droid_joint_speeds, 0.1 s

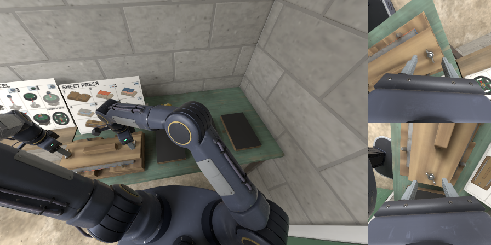R joints -56 72 11 55 -22 72 127, 347 295 140, 2 0 -100, 83 55 2, 62. L joints 64 16 6 92 -14 54 -70, 269 597 139, 2 1 -100, 31 95 1, 62. Torso joints 514. Base. Camera 47 10 719, 60 5 -80, 8 -100 0

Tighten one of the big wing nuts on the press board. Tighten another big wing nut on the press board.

[-0.39, -0.59, 0.01, 0.95, -0.45, -0.46, 0.75, 0.44, 0.65, -0.70, -0.02, 0.67, 0.94, -0.48, -1.16, 0.43, 0.008, 0.000, 0.000, 0.00]
